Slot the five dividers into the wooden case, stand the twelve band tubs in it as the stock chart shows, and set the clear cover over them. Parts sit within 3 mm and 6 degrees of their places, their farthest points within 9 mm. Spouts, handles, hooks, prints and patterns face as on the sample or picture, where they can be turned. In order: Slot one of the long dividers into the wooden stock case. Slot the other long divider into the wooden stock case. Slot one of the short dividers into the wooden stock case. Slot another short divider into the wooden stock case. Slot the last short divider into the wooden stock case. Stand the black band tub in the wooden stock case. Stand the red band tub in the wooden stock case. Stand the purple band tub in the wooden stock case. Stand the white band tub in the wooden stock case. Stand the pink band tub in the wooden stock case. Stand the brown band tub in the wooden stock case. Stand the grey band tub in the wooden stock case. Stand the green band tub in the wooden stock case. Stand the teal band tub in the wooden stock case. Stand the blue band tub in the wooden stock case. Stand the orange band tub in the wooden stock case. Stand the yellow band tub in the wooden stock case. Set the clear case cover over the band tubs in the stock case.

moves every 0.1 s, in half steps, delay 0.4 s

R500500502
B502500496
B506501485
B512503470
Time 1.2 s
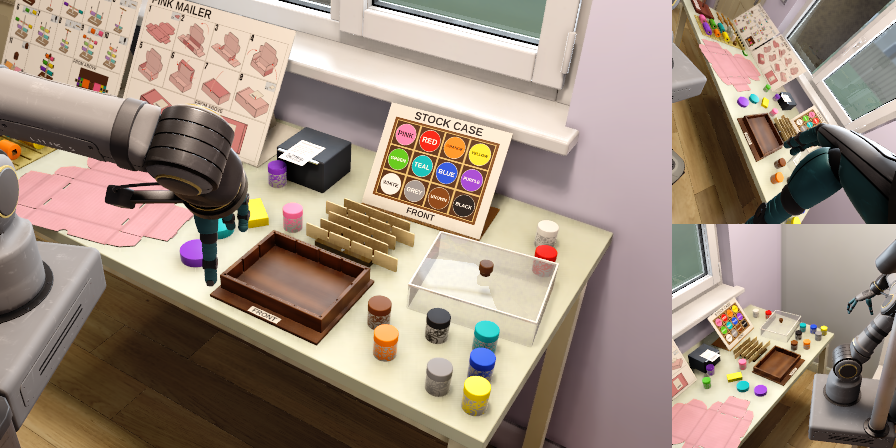C536 R471634424500600500515500599081t513490603i518589604m503590605e394581415

B517504456
B522505445
B526506436
B529506430
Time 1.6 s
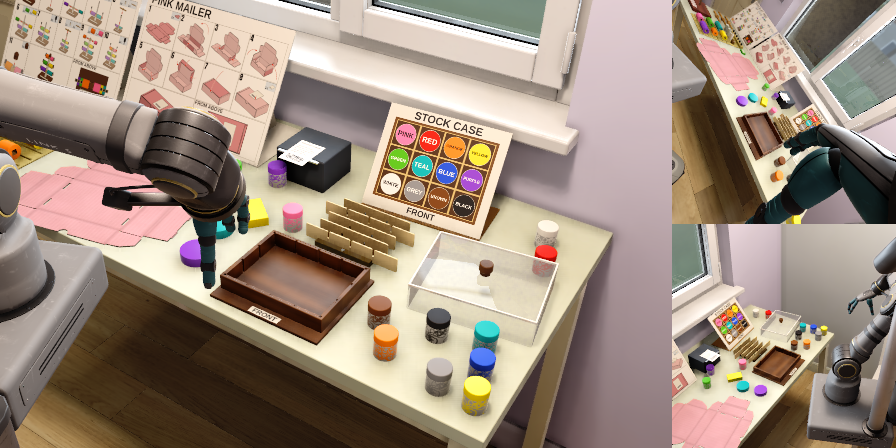C536 R471634423500600500518500598081t513490603i518589604m503590605e394581416

B530506426
B530506427
B528505431
B525505438
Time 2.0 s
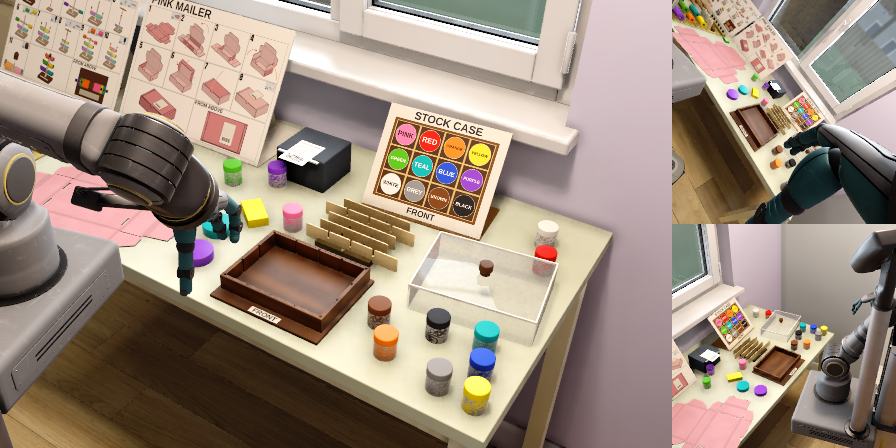C536 R466634419500600500535500594081t513490603i518589604m503590605e390581425

B521504448
B516504461
B510502475
B504501489
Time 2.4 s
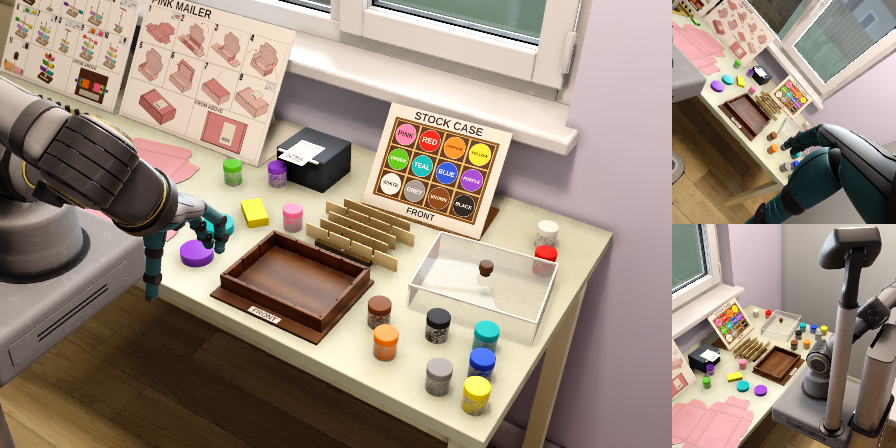C536 R461634415500600500554500584081t513490603i518589604m503590605e387581437

hold
hold
hold
hold
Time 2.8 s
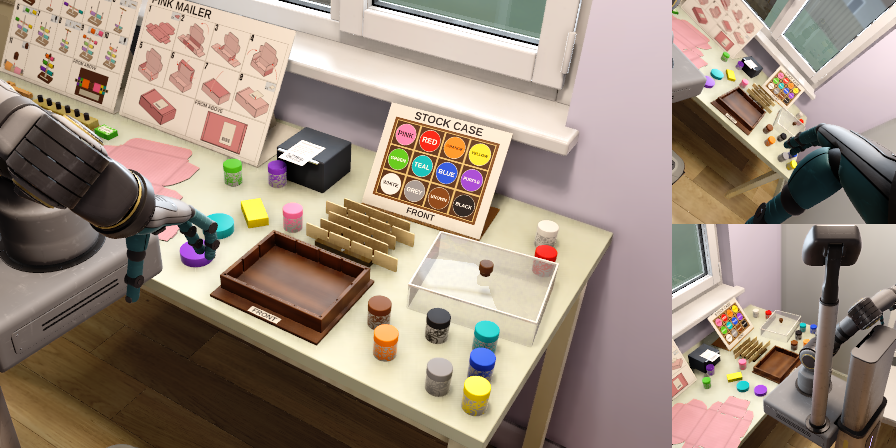C536 R458634414500600500562500578081t513490603i518589604m503590605e387581444

hold
R504494504498500498500
R508486508496500494500
R512474514492500492500
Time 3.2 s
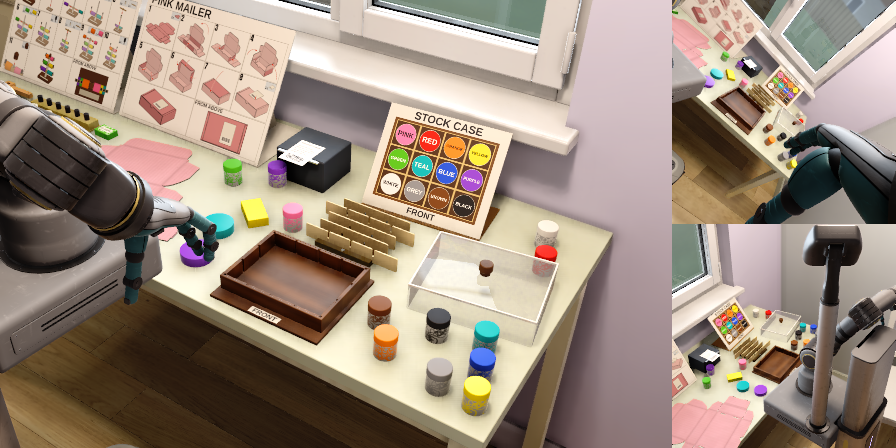C536 R458634414500600500562500578081t513490603i518589604m503590605e387581444

R516464522490498488500
R522458528486498486500
R528454536484498484500
R535452544482498482500
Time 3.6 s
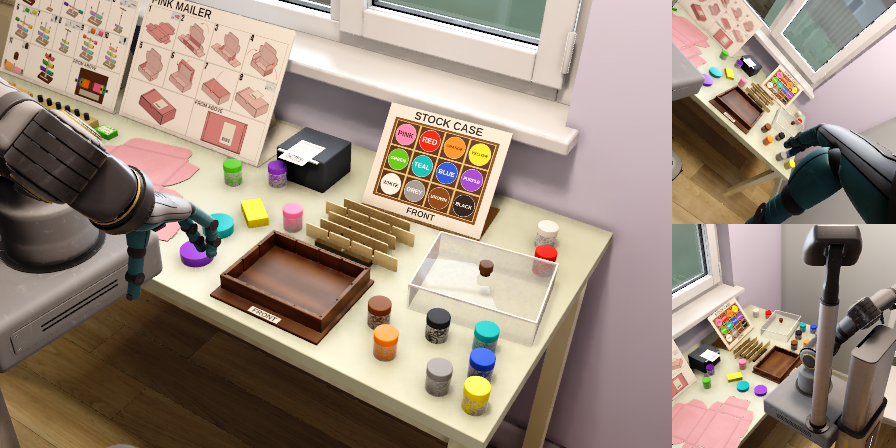C536 R459632414502600498562500578081t513490603i518589604m503590605e387580445

R541458551480496484500e499476558
R547468559478494486500e509474566
R553484565478494490500e521474568
R559502569480494494500e529478566
